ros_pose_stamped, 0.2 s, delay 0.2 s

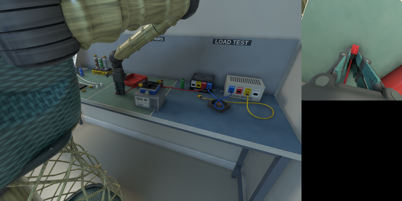R 545 162 869, 0 0 -100, 85 52 0, 17. Base. Camera -29 -564 1318, 67 54 -50, 62 -78 -2
pose: {position: {x: 0.5449, y: 0.1618, z: 0.8691}, orientation: {x: -0.488, y: -0.873, z: 0.001, w: 0.002}}
gripper: {position: 0.0167}
base: {forward: 0.0000, left: 0.0000, turn_left: 0.000}

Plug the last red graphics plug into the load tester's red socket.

pose: {position: {x: 0.5500, y: 0.1538, z: 0.9417}, orientation: {x: -0.500, y: -0.866, z: 0.001, w: 0.002}}
gripper: {position: 0.0087}
